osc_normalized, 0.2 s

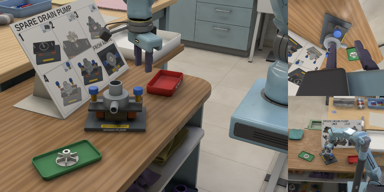R 407 364 183, 1 -1 -100, -87 48 -2, 40. Camera -48 1151 547, 43 -78 -46, -87 -49 1

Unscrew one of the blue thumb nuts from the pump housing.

[0.047, -0.001, -0.210, 0.000, 0.000, 0.000, -0.11]
